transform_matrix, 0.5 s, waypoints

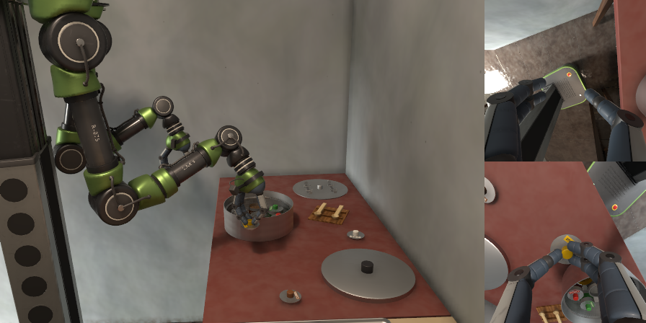R 481 -153 927, 0 -1 -100, -69 72 0, 6, tips 0 -12 144, 12 12 146, -12 11 146. L 313 249 964, -14 11 -98, 81 -56 -18, 58, tips 0 38 145, 12 -37 147, -12 -37 147. Base. Camera 196 -1204 1448, 23 92 -30, 97 -26 -3
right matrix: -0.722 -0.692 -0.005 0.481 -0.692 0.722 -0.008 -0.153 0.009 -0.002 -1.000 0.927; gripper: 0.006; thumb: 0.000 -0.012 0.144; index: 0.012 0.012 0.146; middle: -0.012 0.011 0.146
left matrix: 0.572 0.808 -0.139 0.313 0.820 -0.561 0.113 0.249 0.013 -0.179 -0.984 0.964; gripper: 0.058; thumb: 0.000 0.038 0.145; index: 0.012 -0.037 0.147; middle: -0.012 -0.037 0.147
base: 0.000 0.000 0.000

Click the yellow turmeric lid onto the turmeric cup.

right matrix: -0.611 -0.792 -0.003 0.554 -0.792 0.611 0.001 -0.029 0.001 0.003 -1.000 0.925; gripper: 0.000; thumb: 0.000 0.001 0.139; index: 0.012 0.002 0.142; middle: -0.012 0.002 0.142
left matrix: 0.572 0.808 -0.139 0.313 0.820 -0.561 0.112 0.249 0.012 -0.178 -0.984 0.963; gripper: 0.059; thumb: 0.000 0.039 0.145
